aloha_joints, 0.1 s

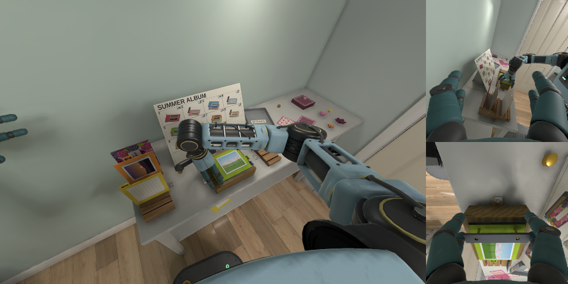R joints 64 30 -77 107 62 -107 64, 421 -115 78, 3 -23 -97, 99 14 0, 99, tips 19 -60 133, 19 54 134, -19 65 131, -19 -65 130. L joints 27 46 15 90 -58 96 -128, 473 304 363, 22 -97 -15, -93 -25 26, 112, tips 19 66 131, 19 -66 131, -19 -66 131, -19 66 131. Torso joints 694. Base. Head -20 49. Camera 127 -25 591, 62 -23 -75, -34 -94 0
[0.478, 0.801, 0.266, 1.565, -1.005, 1.674, -2.233, 1.00, 0.019, 0.066, 0.131, 0.019, -0.066, 0.131, -0.019, -0.066, 0.131, -0.019, 0.066, 0.131, 1.112, 0.523, -1.350, 1.859, 1.087, -1.870, 1.113, 0.88, 0.019, -0.060, 0.133, 0.019, 0.054, 0.134, -0.019, 0.065, 0.131, -0.019, -0.065, 0.130, 0.694, 0.000, 0.000, 0.000, -0.350, 0.850]

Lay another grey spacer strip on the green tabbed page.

[0.482, 0.802, 0.265, 1.564, -1.005, 1.674, -2.230, 1.00, 0.019, 0.066, 0.131, 0.019, -0.066, 0.131, -0.019, -0.066, 0.131, -0.019, 0.066, 0.131, 1.129, 0.529, -1.394, 1.848, 1.093, -1.826, 1.119, 0.88, 0.019, -0.060, 0.132, 0.019, 0.054, 0.134, -0.019, 0.054, 0.134, -0.019, -0.054, 0.133, 0.692, 0.000, 0.000, 0.000, -0.350, 0.850]
